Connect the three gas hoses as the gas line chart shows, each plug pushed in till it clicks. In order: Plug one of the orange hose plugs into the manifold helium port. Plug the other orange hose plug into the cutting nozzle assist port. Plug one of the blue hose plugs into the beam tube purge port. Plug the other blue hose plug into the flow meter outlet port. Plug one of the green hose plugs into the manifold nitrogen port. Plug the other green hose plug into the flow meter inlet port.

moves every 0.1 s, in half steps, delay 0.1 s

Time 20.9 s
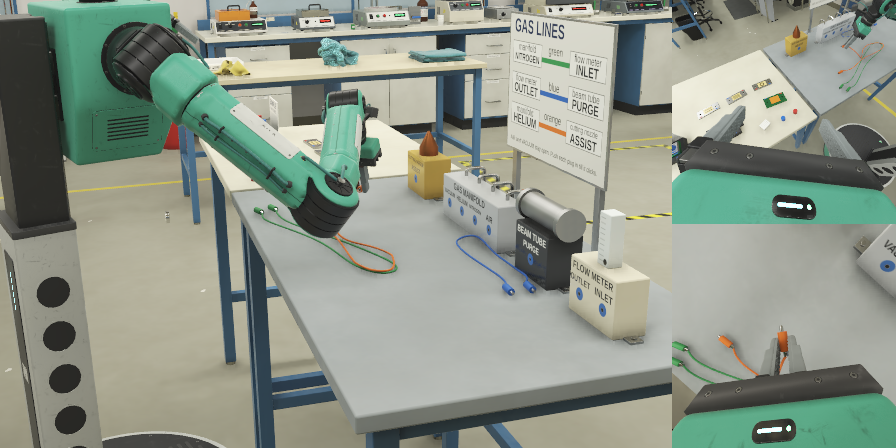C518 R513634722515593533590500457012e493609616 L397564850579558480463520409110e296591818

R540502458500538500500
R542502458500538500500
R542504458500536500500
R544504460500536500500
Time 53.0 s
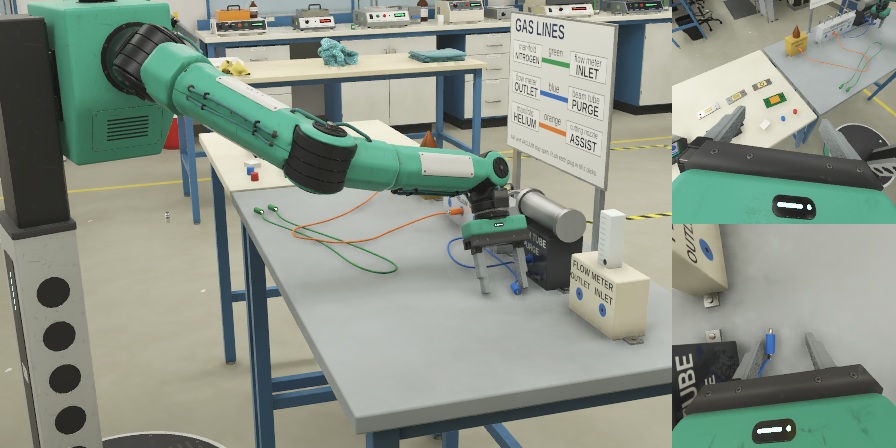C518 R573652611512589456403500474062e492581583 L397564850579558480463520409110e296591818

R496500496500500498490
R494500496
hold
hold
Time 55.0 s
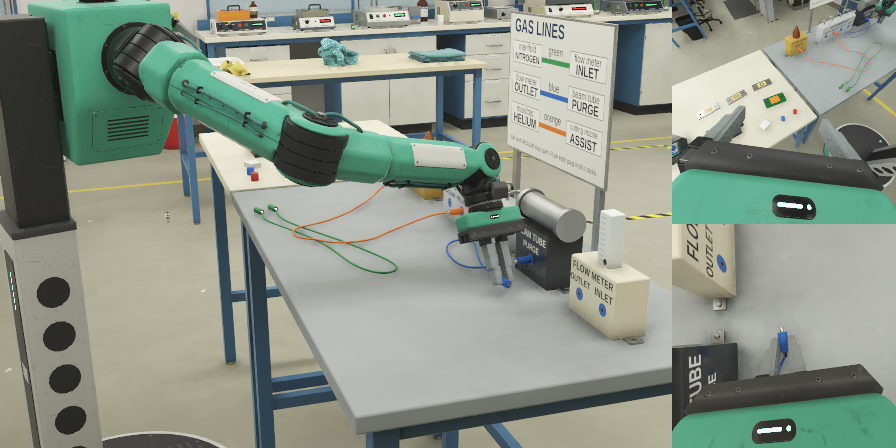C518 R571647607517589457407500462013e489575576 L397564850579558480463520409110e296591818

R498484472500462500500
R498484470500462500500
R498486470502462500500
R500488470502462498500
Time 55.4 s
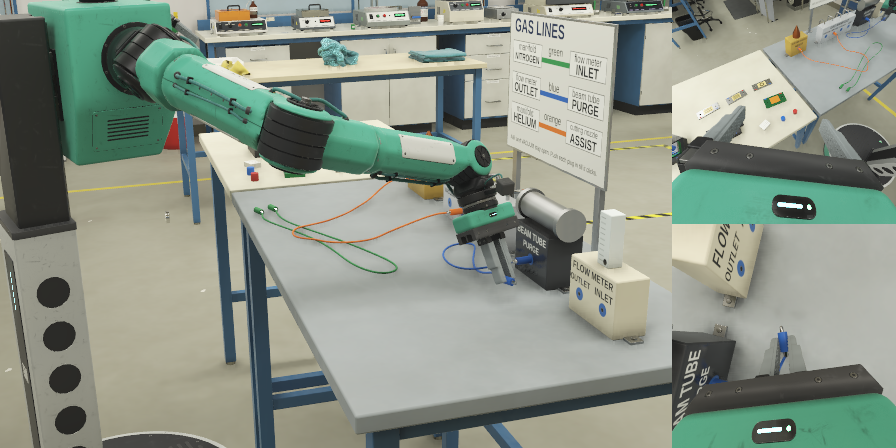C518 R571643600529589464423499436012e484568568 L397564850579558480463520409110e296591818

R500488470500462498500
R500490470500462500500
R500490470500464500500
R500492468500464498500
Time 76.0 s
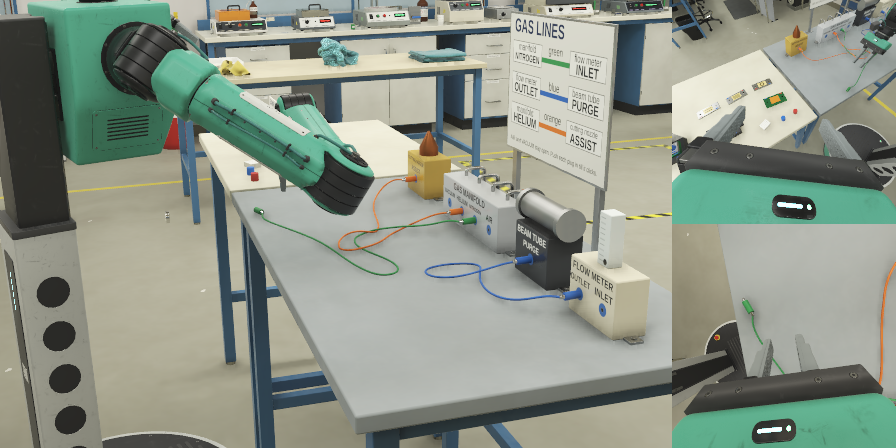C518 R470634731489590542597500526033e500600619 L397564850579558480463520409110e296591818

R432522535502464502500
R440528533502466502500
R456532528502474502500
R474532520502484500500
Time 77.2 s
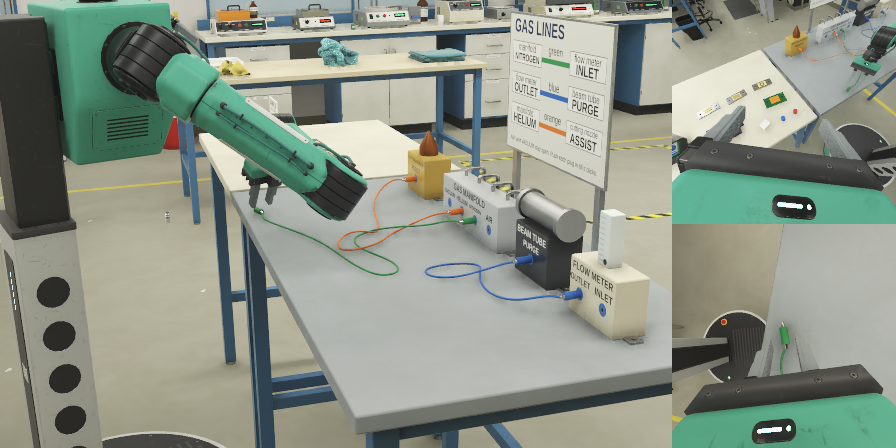C518 R451647744474589537583500556033e497608637 L397564850579558480463520409110e296591818

R494528504
R496520502
R498510500
R500506500500500500491
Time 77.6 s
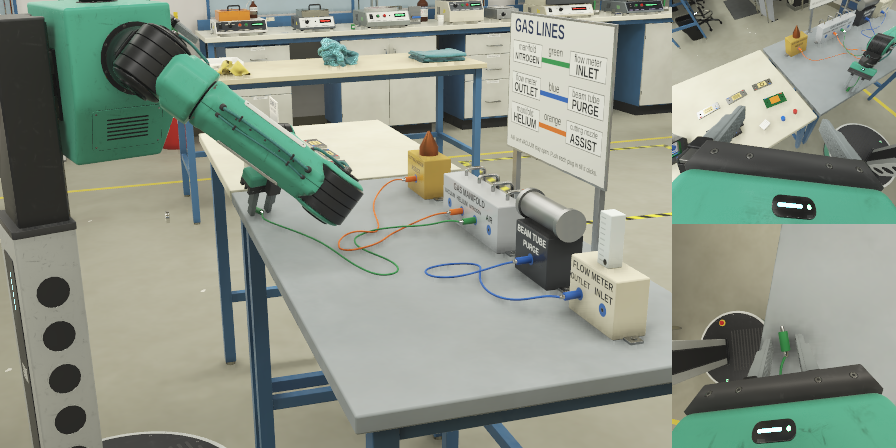C518 R450652746474589538583500556034e495611638 L397564850579558480463520409110e296591818

hold
R500506500500500500500
hold
R498506498500500500475
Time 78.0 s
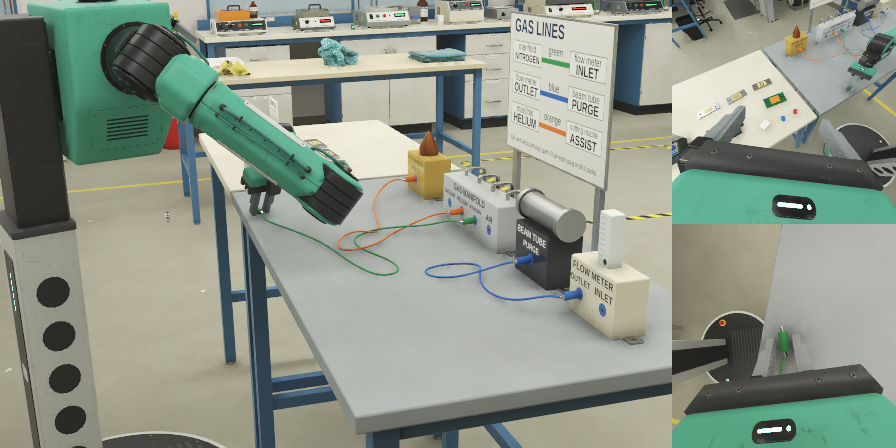C518 R450652746474589537583500556025e495611638 L397564850579558480463520409110e296591818

hold
hold
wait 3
R500486494500502500500
R506464488500504500500
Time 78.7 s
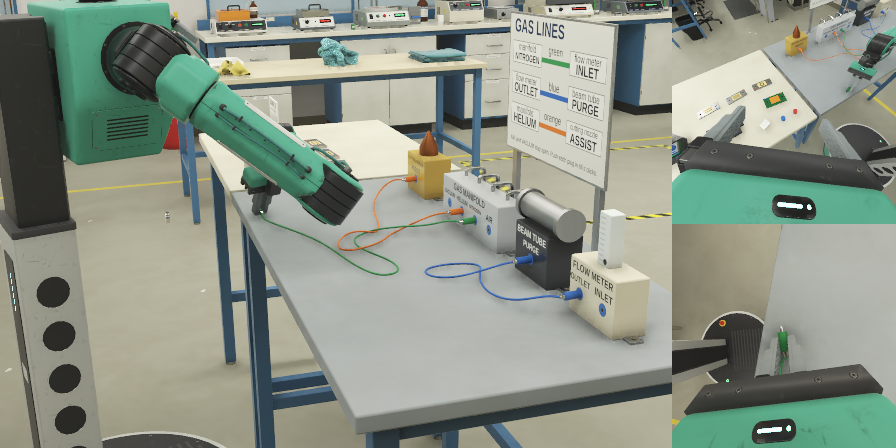C518 R450652746474589538583500556012e495611638 L397564850579558480463520409110e296591818

R522446464500510500500
R539444436500518500500
R551454416500524500500
R557466409500526500500
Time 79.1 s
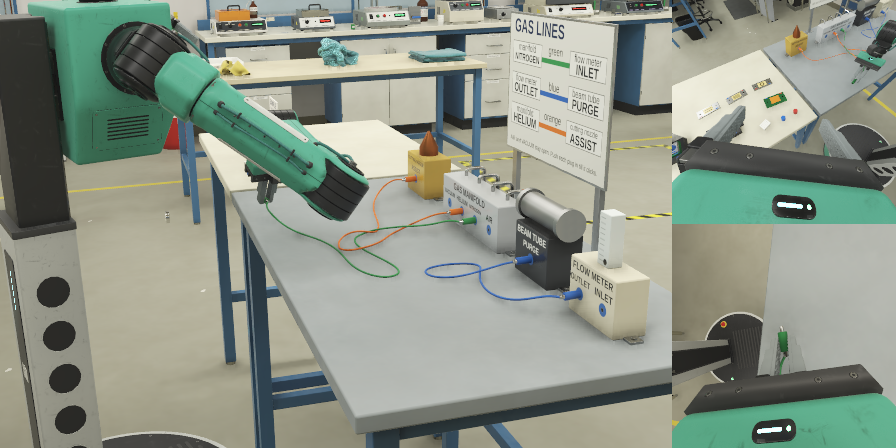C518 R456642737478589540588500548012e498607630 L397564850579558480463520409110e296591818

R561478405500528500500
R561484407500528500500
R561486407500528500500
R561488405500526500500
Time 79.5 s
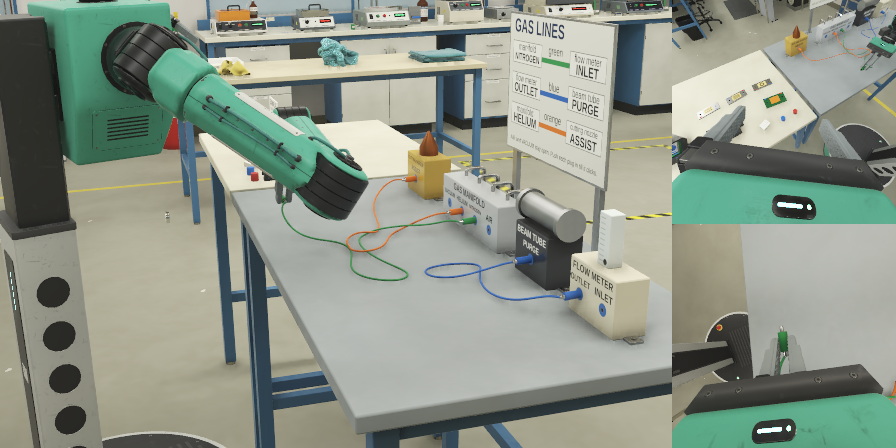C518 R467638720485589543595500532012e497598606 L397564850579558480463520409110e296591818

R561490403500526500500e471428388
R561492403500528500500
R561492405500528500500
R561494405500528500500
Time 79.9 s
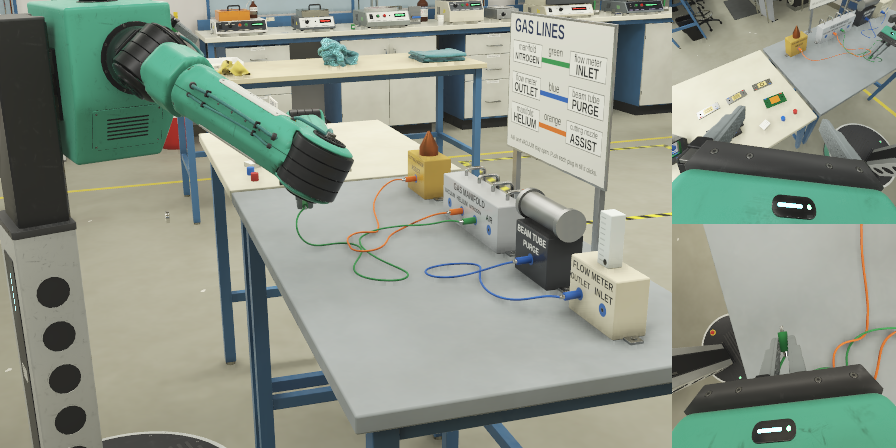C518 R482635698495589545600500510012e490584583 L397564850579558480463520409110e296591818

R563494403500528500500
R563494403500528500500
R563496405500526500500
R563496403500528500500
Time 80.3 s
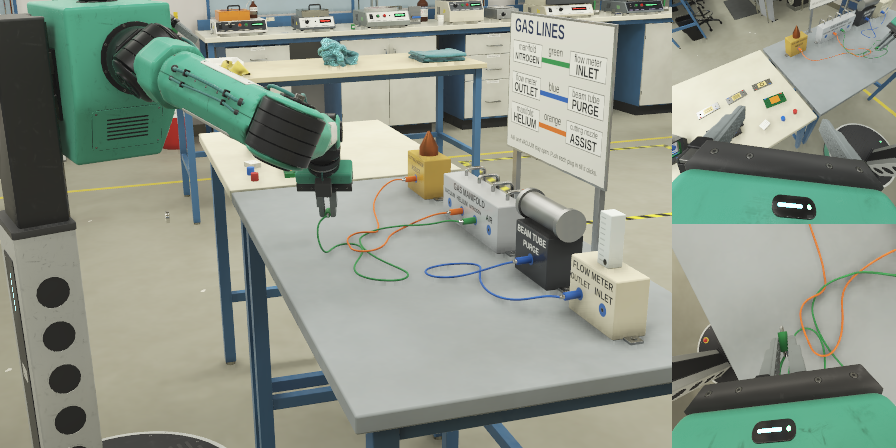C518 R493634680503589545600500492012e480566565 L397564850579558480463520409110e296591818

R563496403500528498500
R563496403500528498500
R563498403500528500500
R563498403498528500500
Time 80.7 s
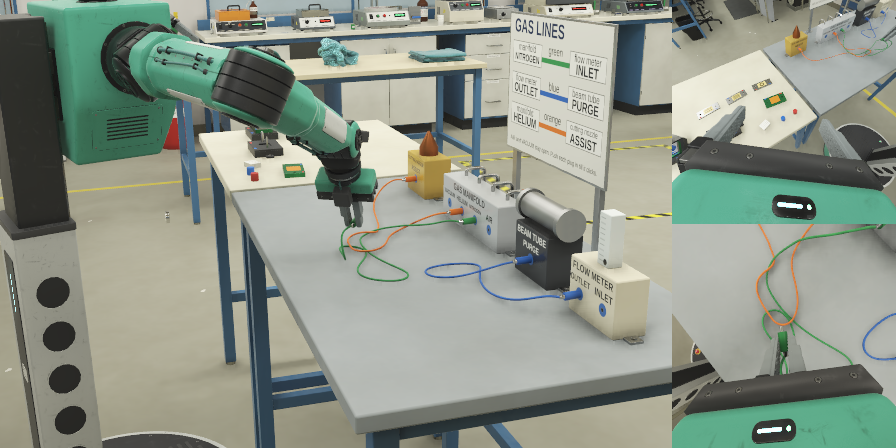C518 R508634658514589544595500470012e470548556 L397564850579558480463520409110e296591818

R563498403498526500500e466454486
R563500403500528500500
R563498403500528498500
R563498403500528498500
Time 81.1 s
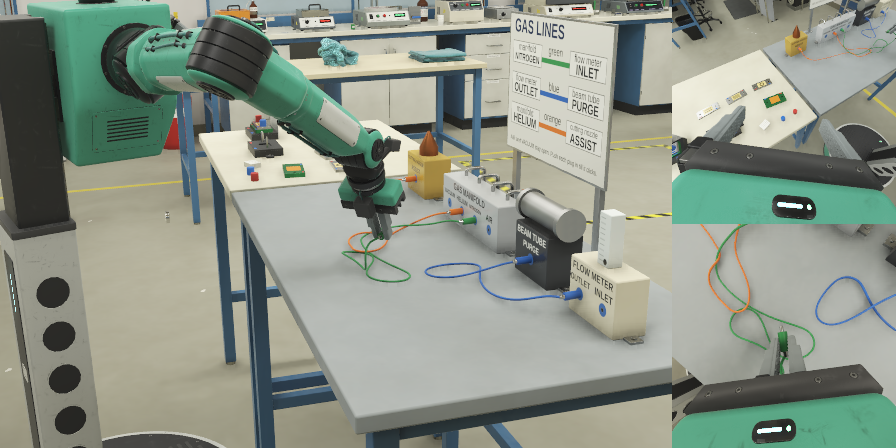C518 R521634638522589540587500452012e463537552 L397564850579558480463520409110e296591819

R563500401500528500500
R563502403500528500500
R563500403500528500500
R565500401498528498500
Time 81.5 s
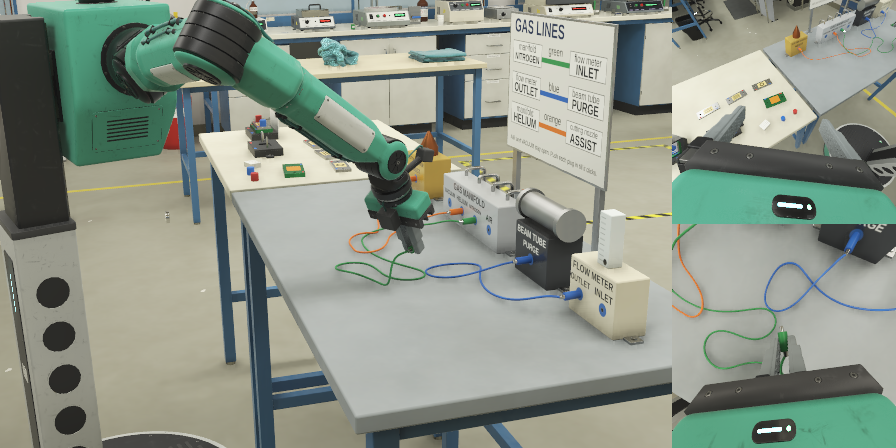C518 R535634618529589535576500435012e459531551 L397564850579558480463520409110e296591819

R563502403498528498500
R563504405500528500500
R565504405500528500500
R567504403500528500500
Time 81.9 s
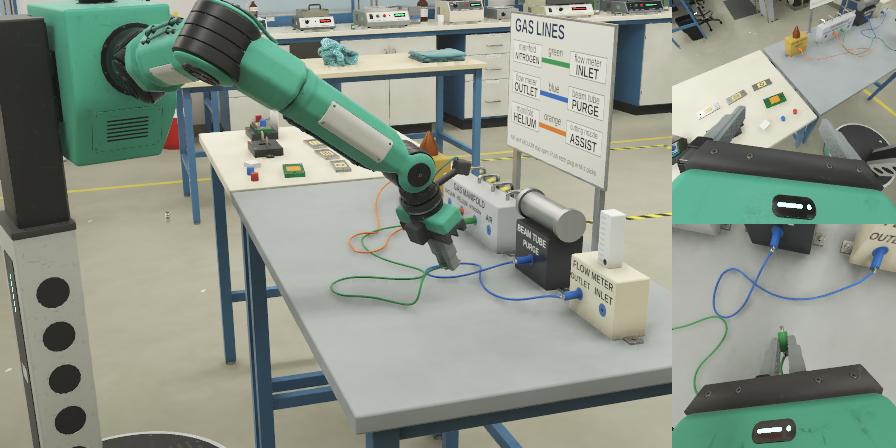C518 R548635597535589528562500421012e459531551 L397564850579558480463520409110e296591819

R565504405498528498500
R565506407498528498500
R567508409500528498500
R571510411500528500500
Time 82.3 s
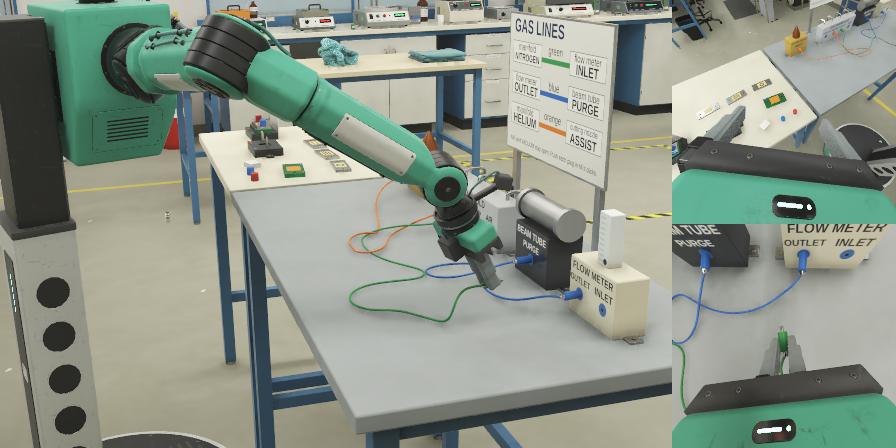C518 R561636580540589521547500412012e462536552 L397564850579558480463520409110e296591819

R575516417498526500500
R573522431498524500500
R560528459498516498500
R544526484500510498500
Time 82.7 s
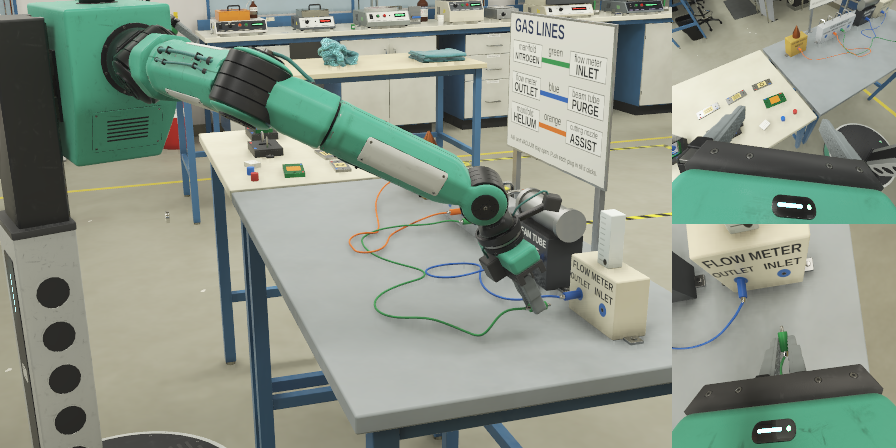C518 R578641562543589513528500404012e470548555 L398564849579558480463520409110e296591819

R524516498
hold
hold
hold
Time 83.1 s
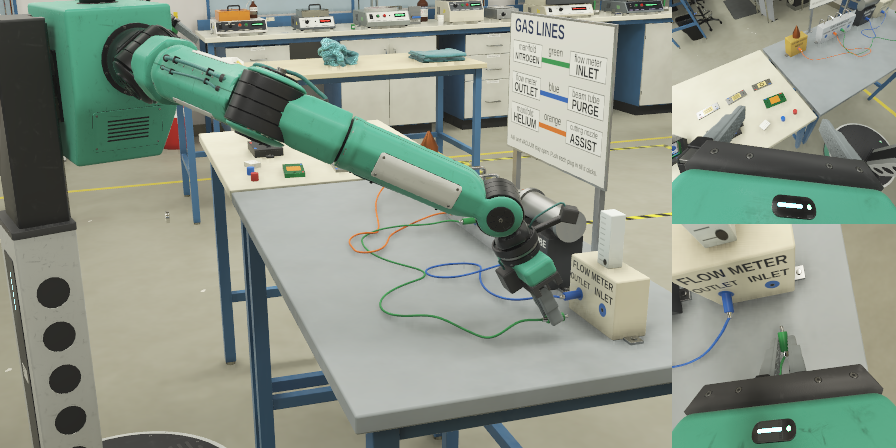C518 R583644561544589512526500403012e474555558 L398564849579558480463520409110e296591819

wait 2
R498498502
R498496504
R498496502
hold
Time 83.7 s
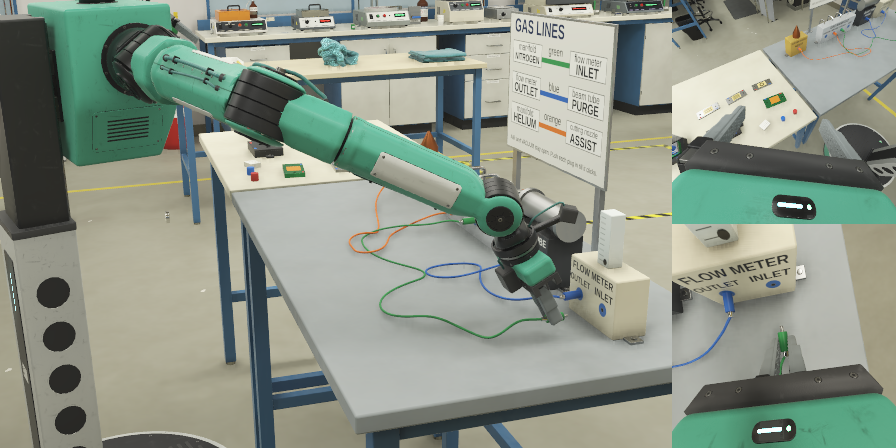C518 R582644561544589512526500403012e474555558 L398564849579558480463520409110e296591819

hold
hold
R518502508
R540504514e536532528
R550504516e544538536
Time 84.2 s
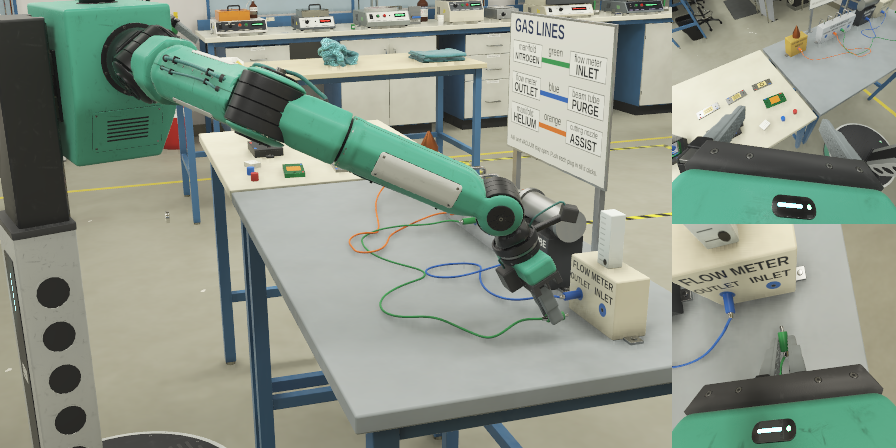C518 R583644561544589512526500403012e475556559 L397564849579558480463520409110e296591819

R548498514498502500500e536538534
R536502510e530534532
R528498508
R522494506
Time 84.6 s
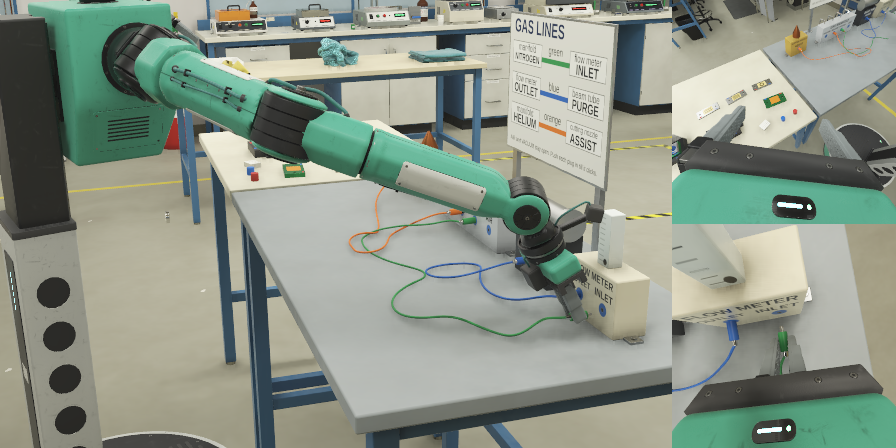C518 R594645565543589511525500403012e482564566 L398564850579559480463520409110e296591818

R518498506
R518496506
R518498506
R526496506
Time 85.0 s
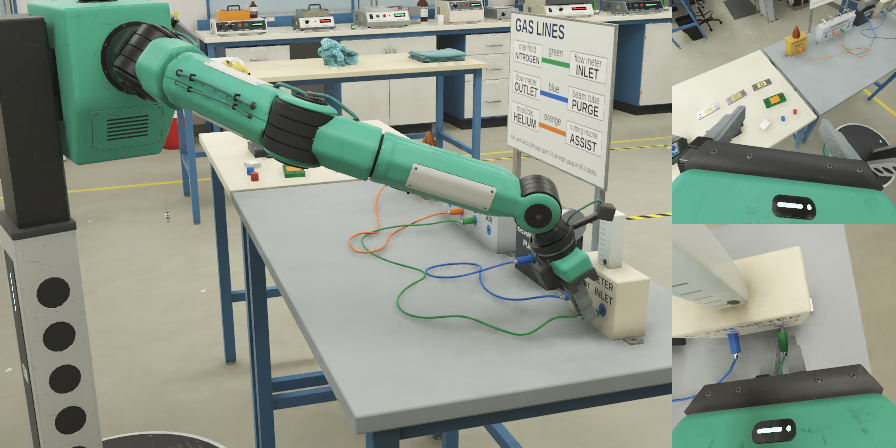C518 R597645566543590511525500403012e486567570 L397564849579558480463520409110e296591818

R532498508
R532498508
R528500506
R512504502
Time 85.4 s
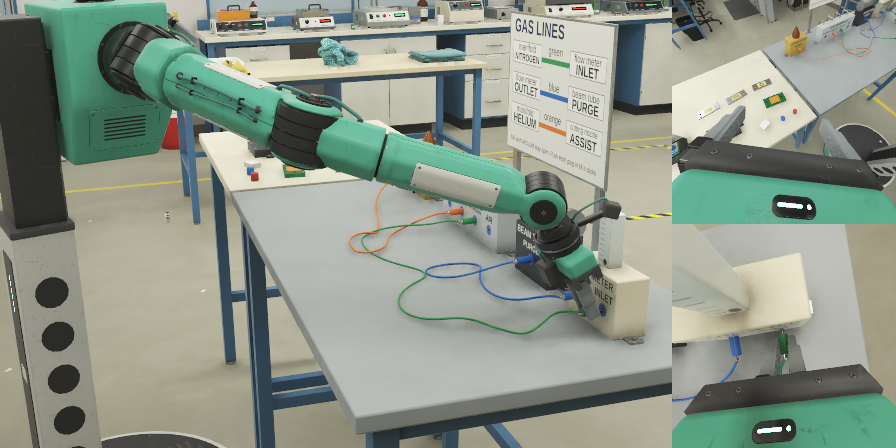C518 R599644566541591510525500403012e489569574 L397564850579558480463520409110e296591818

R498508500
R494506500
hold
hold
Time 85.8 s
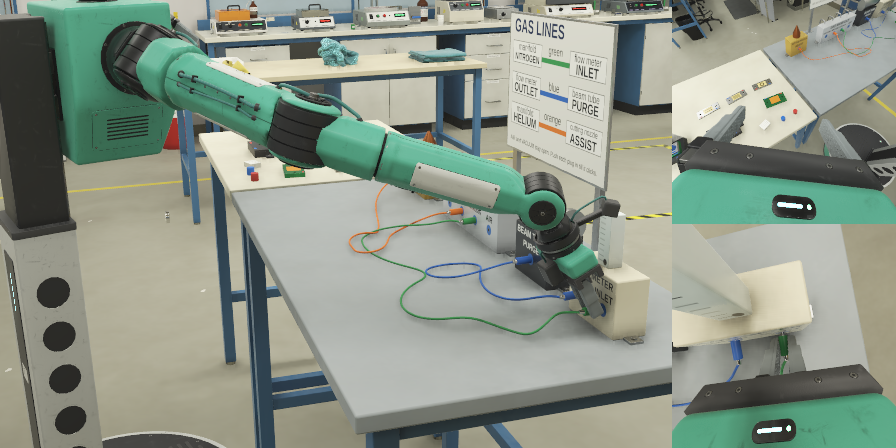C518 R600644566544589510525499403012e487567572 L397564850579558480463520409110e296591818

hold
R502504504
R508502506
R516500506
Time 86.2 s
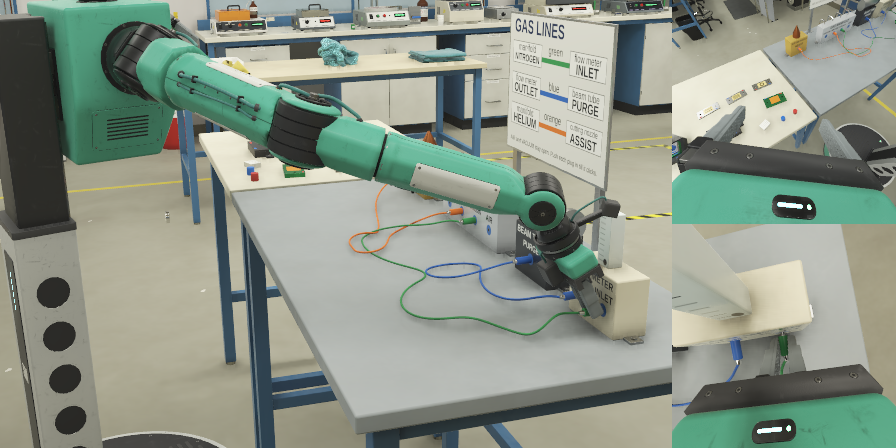C518 R600644566544589511525499403012e487568572 L397564850579558480463520409110e296591818

R522498506
R526498508
R528498508
R522496506
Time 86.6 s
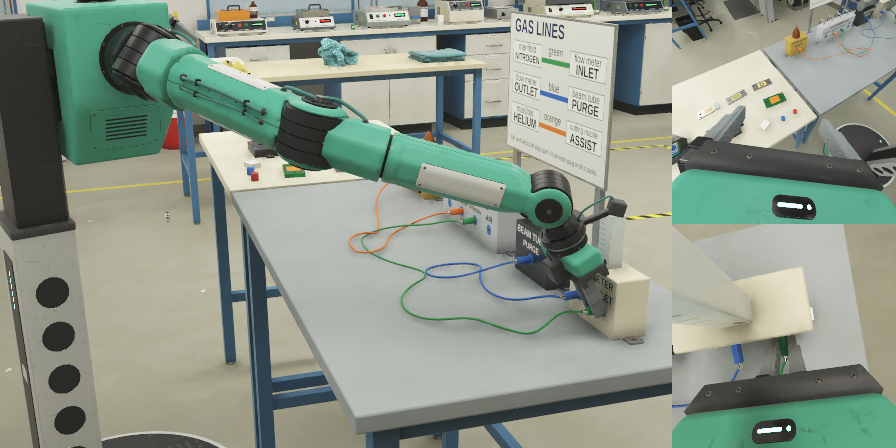C518 R601644567542590511525500403012e490569576 L397564850579558480463520409110e296591818

R520496504
R506496500
R494496498
R492496498
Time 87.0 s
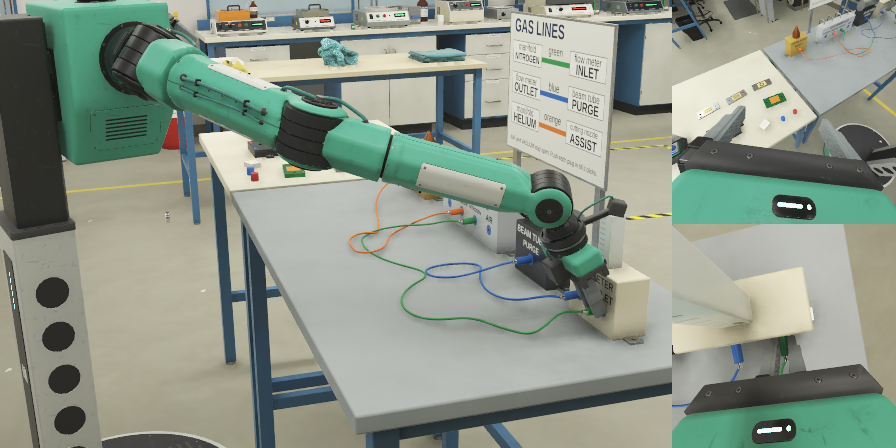C518 R601644567542590511525500403012e490569576 L397564850579558480463520409110e296591818

hold
hold
hold
R496496502502498500522
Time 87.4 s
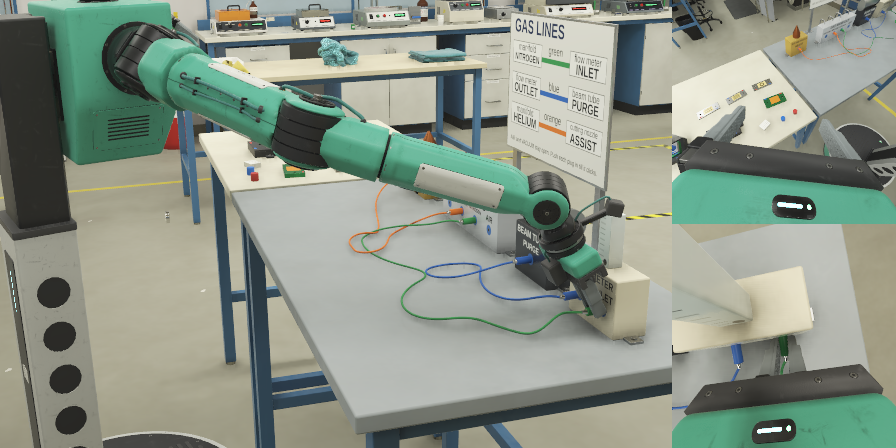C518 R601644567544589511525499403012e488568573 L398564849579559480463520409110e296591818

hold
hold
hold
R494496500
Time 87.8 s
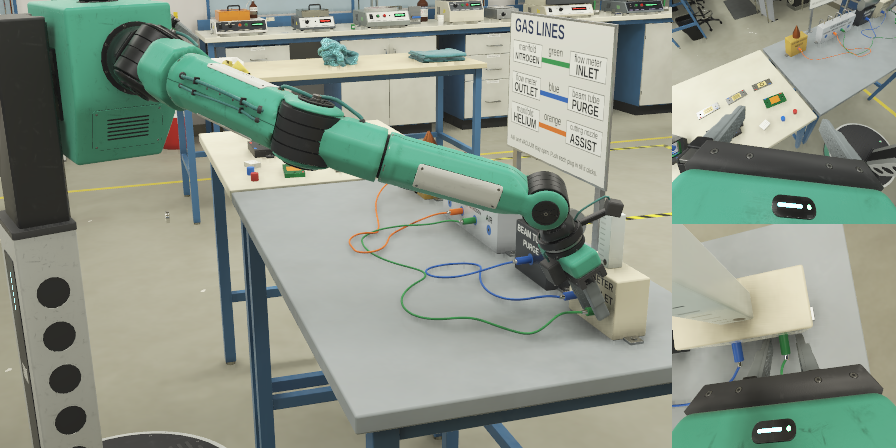C518 R601644567544589512526500403034e488568573 L397564850579558480463520409110e296591818

R484484496
R470468490
R448448486
R430432481
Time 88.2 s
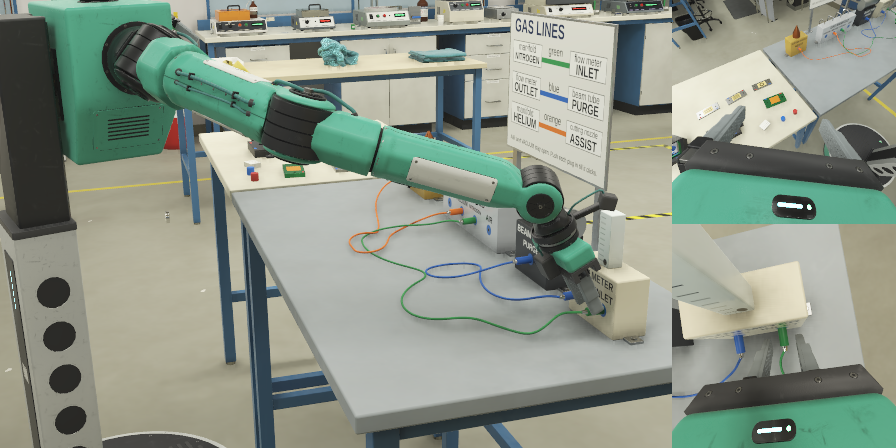C518 R597640565543589511526500403034e485565569 L398564850579559480463520409110e296591818

R422420479500500500500
R422416479
R426416481
R432418483
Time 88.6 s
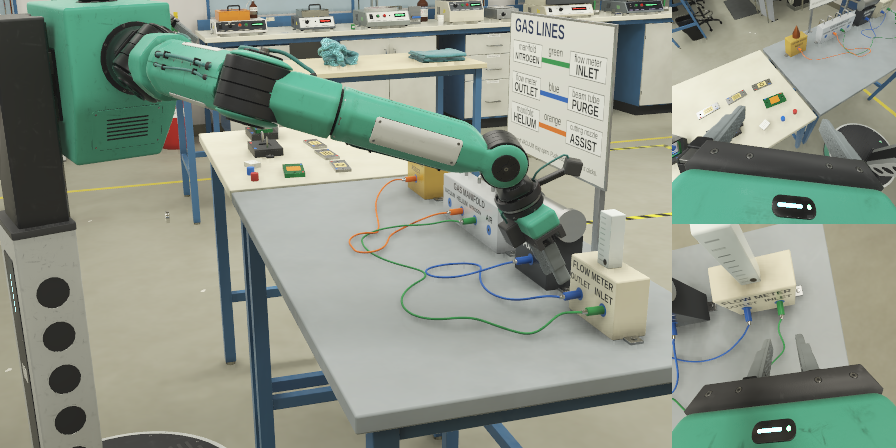C518 R583626562544589511525499403034e471548556 L397564849579558480463520409110e296591818

R446434487
R462452490e464468486
R480474496e480490492
hold
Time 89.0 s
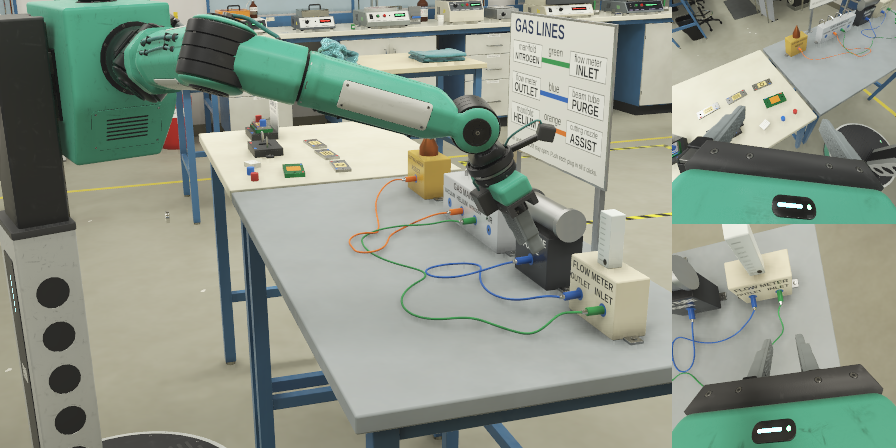C518 R572612559544589511525499403034e459536551 L397564850579558480463520409110e296591818

hold
hold
hold
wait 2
R496496498
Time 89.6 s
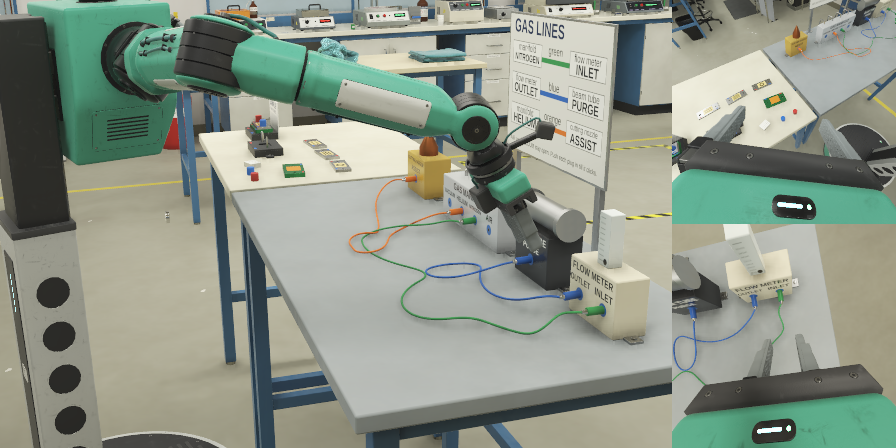C518 R572611559543589511525500403034e458536550 L397564850579558480463520409110e296591818

hold
hold
hold
hold
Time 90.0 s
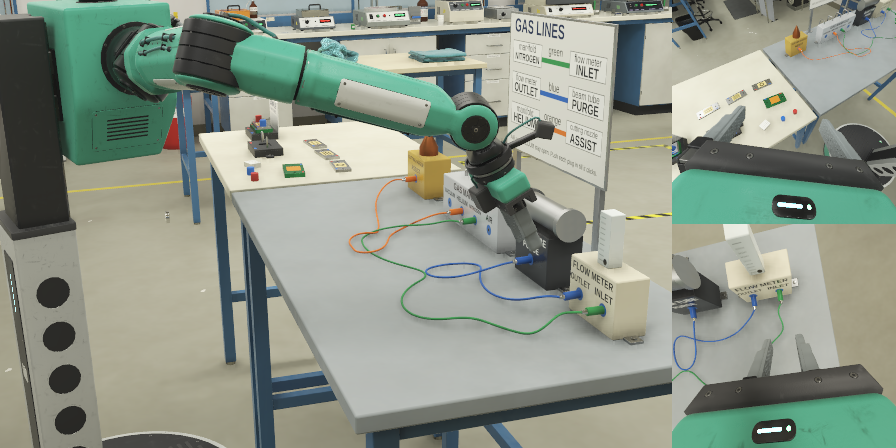C518 R571611558543589511525500403034e458535550 L397564849579558480463520409110e296591818

hold
hold
hold
hold
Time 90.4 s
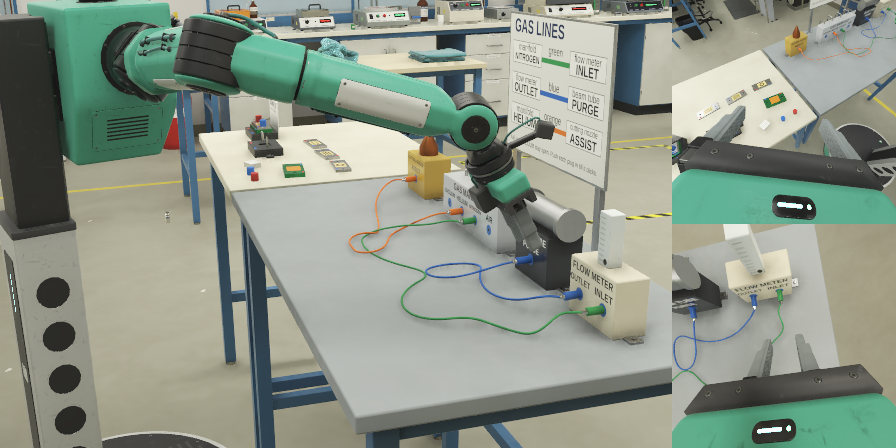C518 R571611559543589511525500403034e458535550 L397564850579558480463520409110e296591818

hold
hold
hold
hold
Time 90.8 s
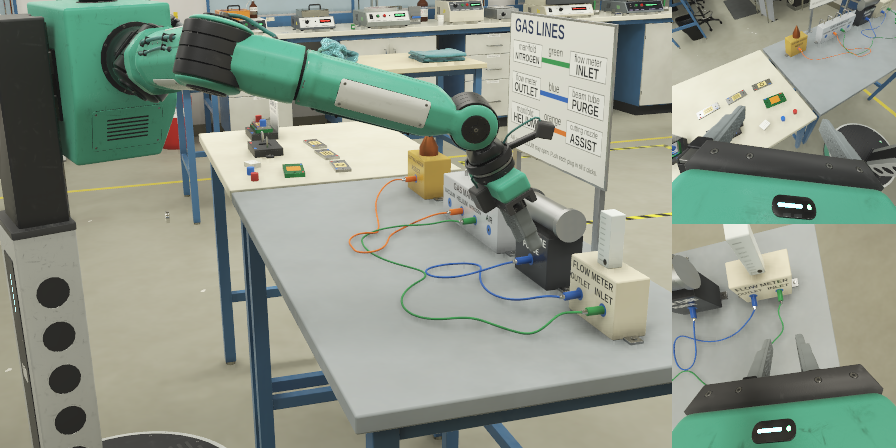C518 R571611559543589511525500403034e458535550 L397564850579558480463520409110e296591818

done
